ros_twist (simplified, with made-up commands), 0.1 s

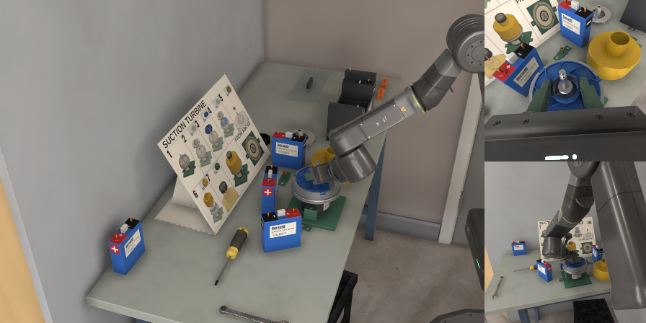R 597 -95 130, 40 -67 -63, -86 -51 0, 46. Camera 635 1287 1129, 10 -82 -57, -99 -10 -3

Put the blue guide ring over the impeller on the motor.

twist: {linear: {x: -0.004, y: 0.004, z: -0.008}, angular: {x: 0.00, y: 0.00, z: 0.00}}
gripper: {position: 0.037}
